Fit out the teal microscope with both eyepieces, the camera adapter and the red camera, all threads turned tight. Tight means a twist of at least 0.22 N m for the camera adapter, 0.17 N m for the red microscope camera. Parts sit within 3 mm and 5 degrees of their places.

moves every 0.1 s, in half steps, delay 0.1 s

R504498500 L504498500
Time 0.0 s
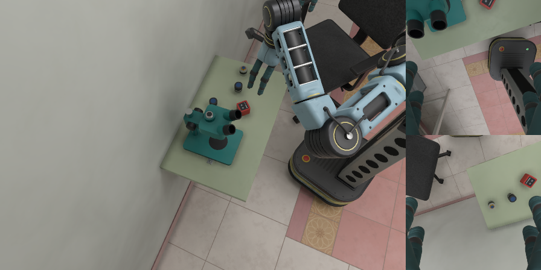C565 R580665451500600500434500425112t519434631i519566631m481566631r481434631e645622490 L537674381500600500566500575112t519566631i519434631m481434631r481566631e564651317

B501502504
B504509513
B508518527
B512527540
R492502492 B514535552
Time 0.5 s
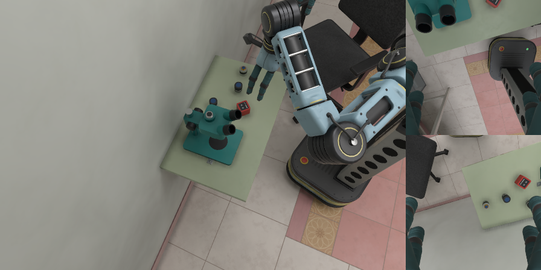C565 R569665440500600499440499420112t519434631i519566631m481566631r481434631e633622485 L531674367500600500560500580112t519566631i519434631m481434631r481566631e563651308

B517542562
B519547571
B520551577
B520553580
B520554580
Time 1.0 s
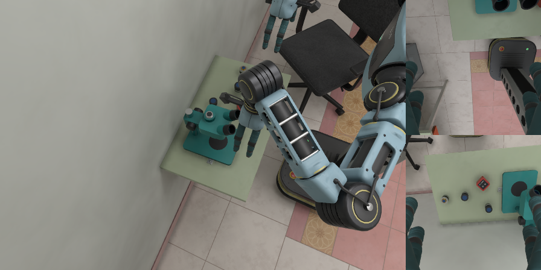C565 R540665404500600500461500408112t519434631i519566631m481566631r481434631e589622461 L520674324500600500539500592112t519566631i519434631m481434631r481566631e566651271

B520552578
B519549574
B518544567
B515538557
B513531546
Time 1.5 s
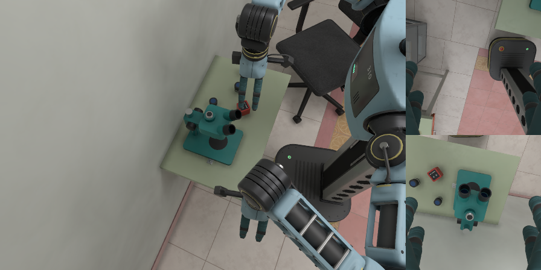C565 R519665355500600500486500401112t519434631i519566631m481566631r481434631e553622427 L521674272500600500514500599112t519566631i519434631m481434631r481566631e578651237

B509522533
B506513520
hold
hold
hold
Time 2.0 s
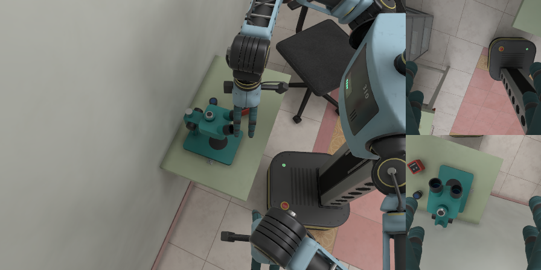C565 R517665346500600500491500400112t519434631i519566631m481566631r481434631e546622416 L523674264500600500509500600112t519566631i519434631m481434631r481566631e582652228

hold
hold
hold
hold
hold
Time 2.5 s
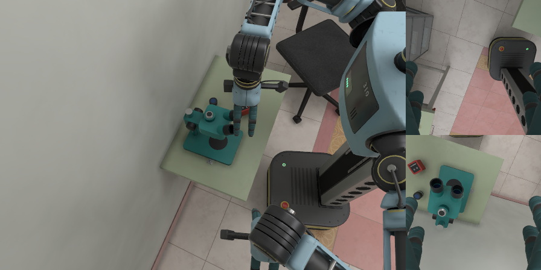C565 R516665345500600500491500400112t519434631i519566631m481566631r481434631e546622416 L523674263500600500509500600112t519566631i519434631m481434631r481566631e583651229

hold
R497508528t500509500i500491500m500491500r500509500
R488520552t500512500i500488500m500488500r500512500
R476534583t500511500i500489500m500489500r500511500
R469544607t500511499i500490499m500490499r500510499
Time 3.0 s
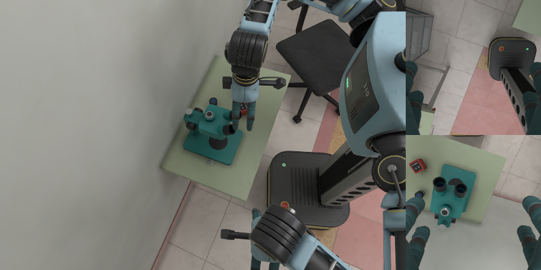C565 R515668352500600500491500400094t519445631i519556632m481556632r481444632e545624422 L523674263500600500509500600112t519566631i519434631m481434631r481566631e583651229

R465548623t500511500i500489500m500489500r500511500e510528595
R464552629t500511500i500489500m500489500r500511500e516528593
R464552629t500512500i500488500m500488500r500512500
R464552627t500512500i500489500m500489500r500511500
R465554625t500512500i500489500m500489500r500511500
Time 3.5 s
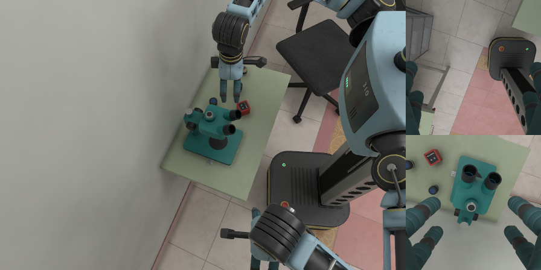C565 R506679380500600499491499400058t519464631i519539631m481539631r481461631e548631442 L523674264500600500509500600112t519566631i519434631m481434631r481566631e583651228

R465560625t500505500i500488500m500488500r500512500
R465568621t500505500i500495500m500495500r500505500e527536561
R467578613t500504500i500495500m500495500r500505500e526538553
R467590603t500505499i500494499m500494499r500506499e520536541
R470602591t500513497i500479495m500479495r500521495
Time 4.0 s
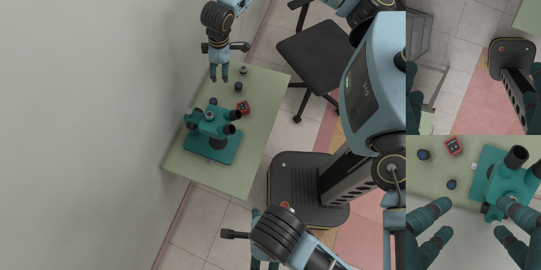C565 R499693401500600499491499400042t519472631i519530631m481530631r481470631e554639455 L523674264500600500509500600112t519566631i519434631m481434631r481566631e583651228

R473612577t500505499i500493499m500493499r500507499
R475622565t500497501i500503501m500503501r500497501
R478628551i500509502m500509502r500491502
R480634539
R483636529e489554487
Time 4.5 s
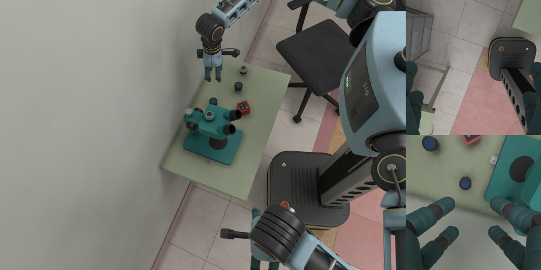C565 R493721415501600500491500400039t519472631i519527631m481527631r481473631e555650458 L523674264500600500509500600112t519566631i519434631m481434631r481566631e583651228

R485638523e487552481
R485638521
R485638519
R487636515
R491630512
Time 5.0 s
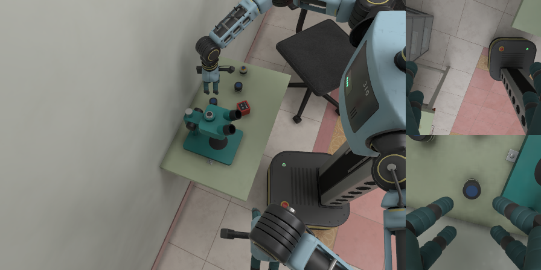C565 R490750419501600500491500400039t519472631i519528631m481528631r481472631e552662453 L523674264500600500509500600112t519566631i519434631m481434631r481566631e583651228

R496610506
R500586502
R500550498
R502524498
hold
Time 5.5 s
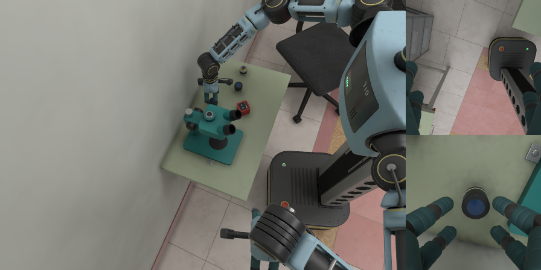C565 R489764420500600500491500400039t519472631i519528631m481528631r481472631e550672447 L523674264500600500509500600112t519566631i519434631m481434631r481566631e583650228

hold
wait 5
R504498502
hold
hold
R502498500
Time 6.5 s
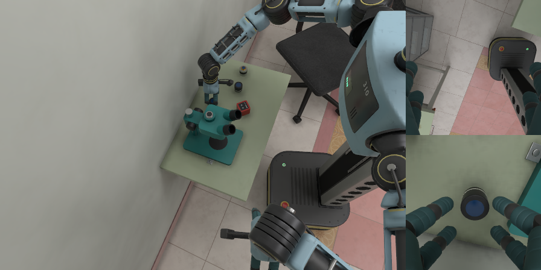C565 R489764420500600500491500400039t519472631i519528631m481528631r481472631e551672447 L523674264500600500509500600112t519566631i519434631m481434631r481566631e583651228

hold
R502500500
R502508498
R502518496
R502526496e493512482
R502530498
R502530500
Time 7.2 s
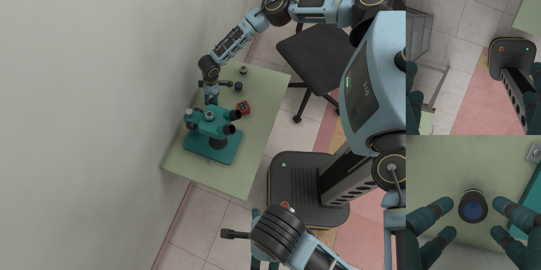C565 R489768419500600500491500400039t519472631i519528631m481528631r481472631e550673445 L523674264500600500509500600112t519566631i519434631m481434631r481566631e583651228

R502530500
R504530502
R504528500
R502520502
hold
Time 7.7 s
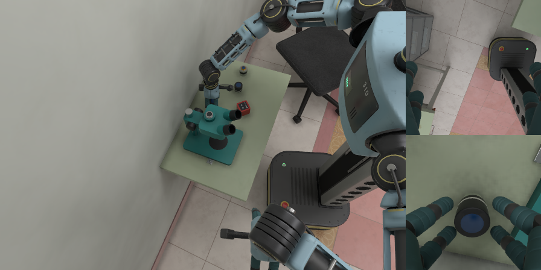C565 R489774419500600500491500400039t519472631i519528631m481528631r481472631e550677442 L523674264500600500509500600112t519566631i519434631m481434631r481566631e583651228

hold
hold
hold
Rt500512500i500488500m500488500r500512500
Rt500503499i500495499m500495499r500505499
Rt500509497i500486496m500486496r500514496
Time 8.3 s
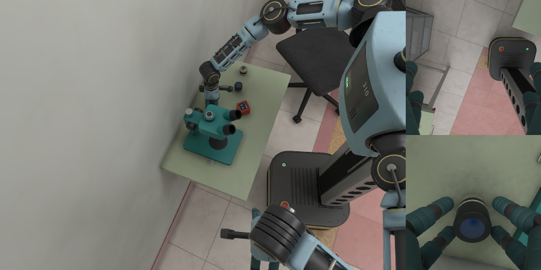C565 R489774419500600500491500400030t519477631i519523631m481523631r481477631e550678442 L523674264500600500509500600112t519566631i519434631m481434631r481566631e583651228

Rt500505500i500495500m500495500r500505500
Rt500503501i500497501m500497501r500503501
Rt500498501i500502501m500503501r500498501
Rt500504498i500492497m500492497r500509497
Rt500511495i500482492m500482492r500518492
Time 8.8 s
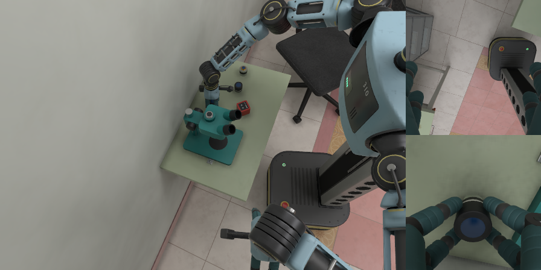C565 R489774419500600500491500400021t519480631i519518631m481518631r481482631e550678442 L523674264500600500509500600112t519566631i519434631m481434631r481566631e583651228

Rt500515494i500477489m500477489r500523489
Rm500480491
R504484500t500512495
R502458500
R508424498
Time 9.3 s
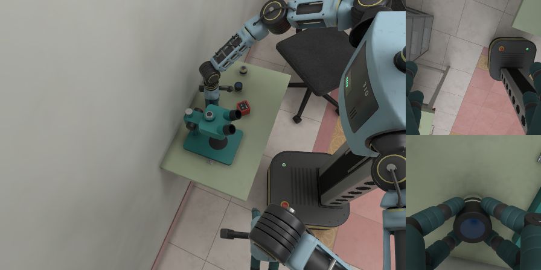C565 R489773419500600500491500400015t519484629i519515629m481514629r481485630e550676443 L523674264500600500509500600112t519566631i519434631m481434631r481566631e583651228

R518394497e512432557
R542382492e521424569
R571386483e533424574
R595398474
R609408471
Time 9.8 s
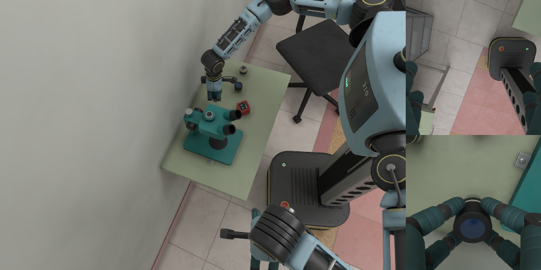C565 R498751416499600500491500400014t519484629i519515629m481514629r481485630e555662457 L523674264500600500509500600112t519566631i519434631m481434631r481566631e583651228

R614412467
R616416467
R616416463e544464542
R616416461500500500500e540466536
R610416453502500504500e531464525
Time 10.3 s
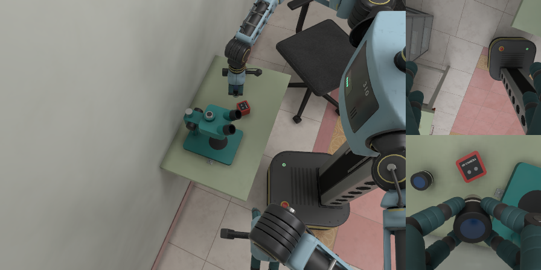C565 R521733409499600500491500400014t519484629i519515629m481514629r481485630e565654468 L523674264500600500509500600112t519566631i519434631m481434631r481566631e583651228

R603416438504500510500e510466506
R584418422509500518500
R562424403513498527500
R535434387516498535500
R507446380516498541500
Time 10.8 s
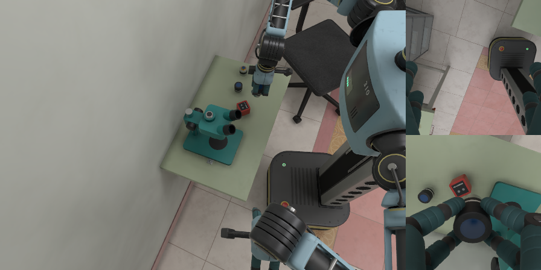C565 R536718395487599506491504400014t519484629i519515629m481514629r481485630e559647462 L523674264500600500509500600112t519566631i519434631m481434631r481566631e583651228

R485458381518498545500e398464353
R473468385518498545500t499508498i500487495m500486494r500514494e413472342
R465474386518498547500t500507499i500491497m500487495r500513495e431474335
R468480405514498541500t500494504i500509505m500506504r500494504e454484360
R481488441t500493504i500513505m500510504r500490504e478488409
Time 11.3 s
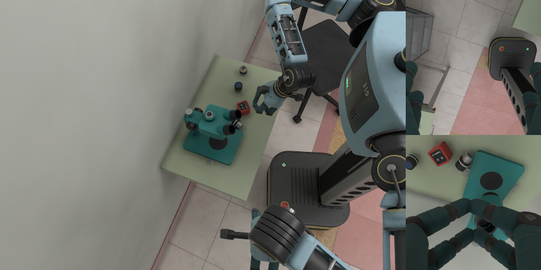C565 R531710371457588519489515402000t519492628i519503626m481505627r481494627e542641431 L523674264500600500509500600112t519566631i519434631m481434631r481566631e582651229

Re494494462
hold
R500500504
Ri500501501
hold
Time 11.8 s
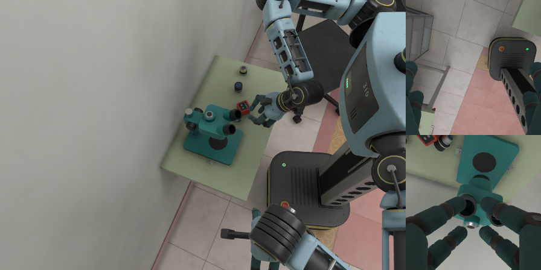C565 R529709366450584520488517402014t519485631i519515631m481515631r481485631e541640426 L523674264500600500509500600112t519566631i519434631m481434631r481566631e582652229

hold
R509510522498496494500t500491500i500508500m500509500r500491500
R516524547499490488500t500479500i500520500m500521500r500480500
R525542577497484480500t500475500i500525500m500525500r500475500
R528556597495478474500r500481500
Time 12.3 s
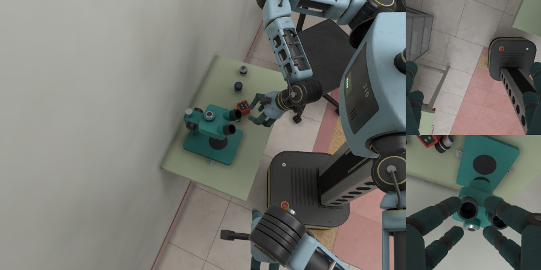C565 R530711370453586518492517402038t519472632i519526632m481526631r481473631e542641433 L523674263500600500509500600112t519566631i519434631m481434631r481566631e582652229

R527568609495476468500m500511500
R521574613495474466500
R509580609495474466500e579526618
R497586604495472466500e580526602
R480592595495472466500e565528573
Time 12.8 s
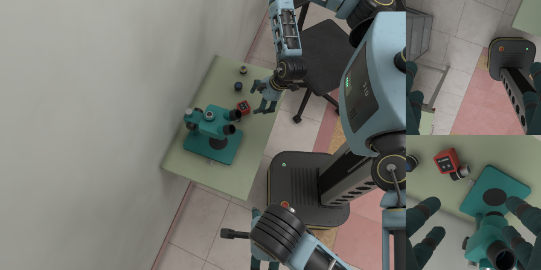C565 R534726391471595508513512402066t519458631i519541631m481541631r481459631e557647460 L523674264500600500509500600112t519566631i519434631m481434631r481566631e582652229

R466596589495474466500e544528546
R453600578495474468500e517532517
R447604568495476470500e500542500
R454608554497480476500e490560490
R464608540497484482500e483560481
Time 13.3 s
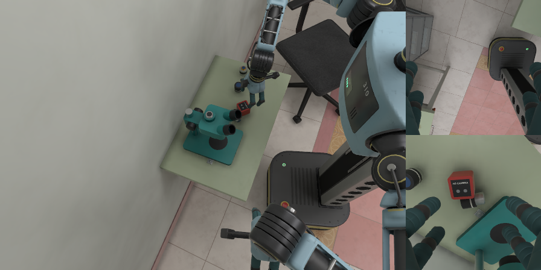C565 R527747408494600501533503406067t519458631i519541631m481541631r481459631e561655464 L523674264500600500509500600112t519566631i519434631m481434631r481566631e582652229

R481596523
R493578512
R500546502
R502522500
hold
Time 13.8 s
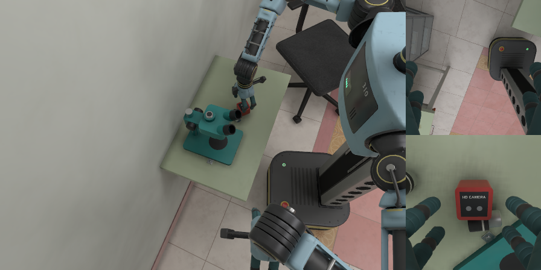C565 R523764412500600500538500408067t519458631i519541631m481541631r481459631e559663461 L523674264500600500509500600112t519566631i519434631m481434631r481566631e582653229

hold
hold
R502516500
R502532500
R504544500
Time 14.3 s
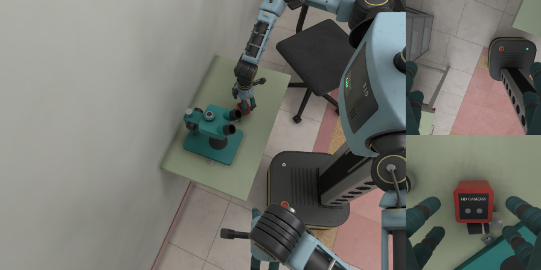C565 R523767412500600500538500408067t519458631i519541631m481541631r481459631e558664460 L523674264500600500509500600112t519566631i519434631m481434631r481566631e582653229

R504544500
R504540500500500500500
R504534502
R504522500
hold
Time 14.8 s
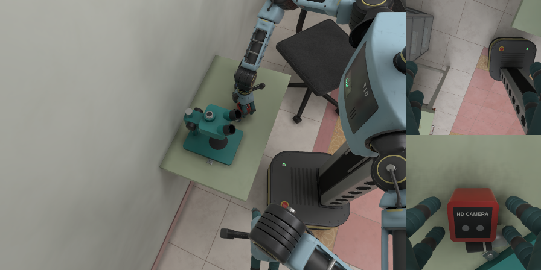C565 R523775412500600500538500408067t519458631i519541631m481541631r481459631e557669458 L523674264500600500509500600112t519566631i519434631m481434631r481566631e582653229

hold
hold
Rt500506500i500494500m500494500r500506500
Rt500512500i500488500m500488500r500512500
Rt500508500i500493500m500493500r500507500
Rt500505499i500492499m500492499r500509499
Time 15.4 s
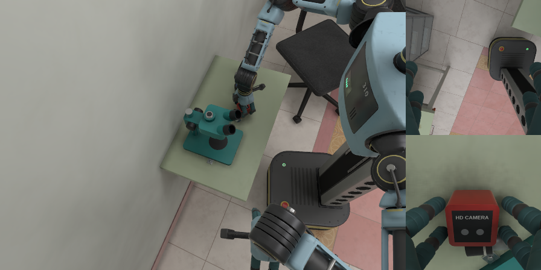C565 R523775412500600500538500408050t519467631i519533631m481533631r481467631e557669458 L523674264500600500509500600112t519566631i519434631m481434631r481566631e582653229

Rt500510497i500483496m500483496r500518496
Rt500518495i500473492m500473492r500528492
Rt500517496i500473492m500473492r500527492
hold
hold
R508490504
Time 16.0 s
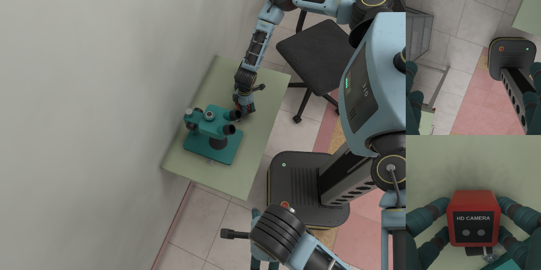C565 R523775412500600500538500408044t519470630i519530631m481530631r481470630e557669458 L523674264500600500509500600112t519566631i519434631m481434631r481566631e582653229

R514482507
R522480509
R526484511
R532490511e523498523
R531494513e527506523
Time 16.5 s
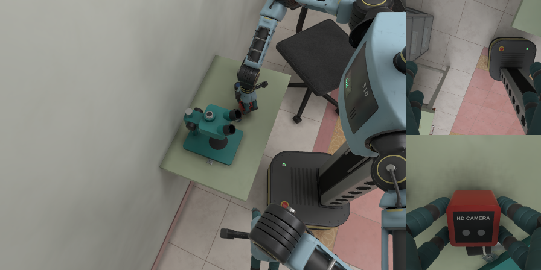C565 R527772413500600500538500408044t519470630i519530631m481530631r481470630e560667461 L523674264500600500509500600112t519566631i519434631m481434631r481566631e582653229

R533496513
R531500513
R530504511
R526510511
R520514509
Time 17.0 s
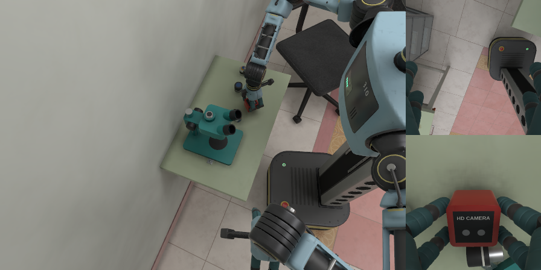C565 R533773416500600500538500408044t519470630i519530631m481530631r481470630e564668465 L523674264500600500509500600112t519566631i519434631m481434631r481566631e582652229

R516516507
hold
R506506502
hold
hold
